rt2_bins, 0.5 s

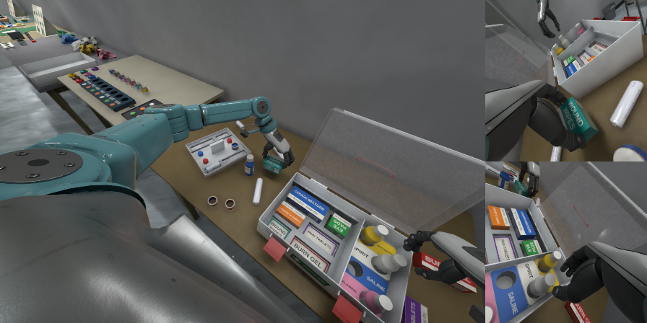R 433 -230 158, 2 1 -100, 90 44 2, 32, tips 15 23 124, 22 69 126, 4 70 126. L 536 200 98, 0 1 -100, -12 99 1, 69, tips 15 -3 125, 21 -87 125, 4 -88 125. Base. Camera 131 48 592, 50 39 -77, 62 -79 0

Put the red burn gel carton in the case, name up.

0 170 63 121 127 129 89 171 128 128 128 128 128 128 128 128 128 78 86 184 137 137 117 110 128 128 128 128 128 128 128 128 128 128 128 128
